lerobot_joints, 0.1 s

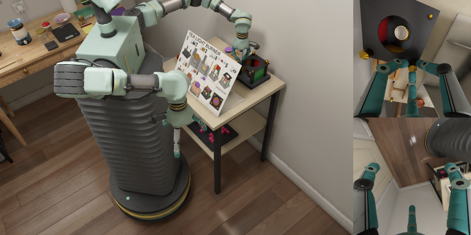R joints -17 137 15 116 -72 78 98, 389 -346 392, 0 0 -100, 0 100 0, 142, tips 0 -82 147, 71 41 147, -71 41 147. L joints 90 53 -111 78 -109 83 -85, 536 412 131, -1 0 -100, 8 -100 0, 21, tips 0 19 146, 16 -9 146, -16 -9 146. Torso joints 446. Base. Camera 598 -975 1235, -22 63 -75, 97 22 -10
{"right_j1.pos": -16.7, "right_j2.pos": 137.2, "right_j3.pos": 14.7, "right_j4.pos": 115.6, "right_j5.pos": -72.2, "right_j6.pos": 77.9, "right_j7.pos": 98.3, "right_grip.pos": 100, "right_thumb_x.pos": 0.0, "right_thumb_y.pos": -81.8, "right_thumb_z.pos": 146.7, "right_index_x.pos": 70.7, "right_index_y.pos": 40.8, "right_index_z.pos": 146.7, "right_middle_x.pos": -70.7, "right_middle_y.pos": 40.9, "right_middle_z.pos": 146.7, "left_j1.pos": 90.5, "left_j2.pos": 53.0, "left_j3.pos": -110.8, "left_j4.pos": 78.0, "left_j5.pos": -109.1, "left_j6.pos": 83.2, "left_j7.pos": -85.4, "left_grip.pos": 15, "left_thumb_x.pos": 0.0, "left_thumb_y.pos": 18.8, "left_thumb_z.pos": 146.0, "left_index_x.pos": 15.8, "left_index_y.pos": -8.8, "left_index_z.pos": 146.5, "left_middle_x.pos": -16.0, "left_middle_y.pos": -8.5, "left_middle_z.pos": 146.3, "t1.pos": 446.3, "forward.pos": 0.0, "left.pos": 0.0, "turn_left.pos": 0.0}

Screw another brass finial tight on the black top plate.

{"right_j1.pos": -16.9, "right_j2.pos": 137.2, "right_j3.pos": 14.7, "right_j4.pos": 115.7, "right_j5.pos": -72.3, "right_j6.pos": 77.6, "right_j7.pos": 98.5, "right_grip.pos": 100, "right_thumb_x.pos": 0.0, "right_thumb_y.pos": -81.8, "right_thumb_z.pos": 146.7, "right_index_x.pos": 70.7, "right_index_y.pos": 40.8, "right_index_z.pos": 146.8, "right_middle_x.pos": -70.6, "right_middle_y.pos": 40.9, "right_middle_z.pos": 146.8, "left_j1.pos": 88.9, "left_j2.pos": 53.3, "left_j3.pos": -108.3, "left_j4.pos": 77.9, "left_j5.pos": -111.2, "left_j6.pos": 84.6, "left_j7.pos": -47.2, "left_grip.pos": 17, "left_thumb_x.pos": 0.0, "left_thumb_y.pos": 19.8, "left_thumb_z.pos": 146.0, "left_index_x.pos": 17.4, "left_index_y.pos": -9.5, "left_index_z.pos": 146.5, "left_middle_x.pos": -18.0, "left_middle_y.pos": -10.5, "left_middle_z.pos": 146.3, "t1.pos": 447.9, "forward.pos": 0.0, "left.pos": 0.0, "turn_left.pos": 0.0}
